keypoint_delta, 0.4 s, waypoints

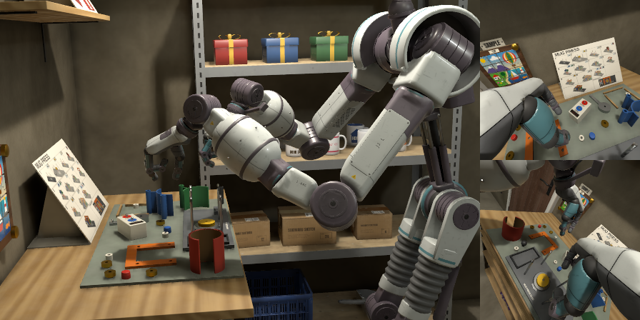R -73 409 1784, -1 100 0, -85 -1 -52, 30, tips 24 23 135, 24 93 137, 8 54 92. L -236 399 1642, -5 94 34, 99 0 12, 25, tips 22 -25 154, 23 -85 155, 9 -55 93. Base. Camera 623, -1 22 98, 100 3 0

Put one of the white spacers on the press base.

R513495509507500503499501499t500500500i500500500m500500501 L483655542493491518509490522t500494499i500501500m500501500 B500500500
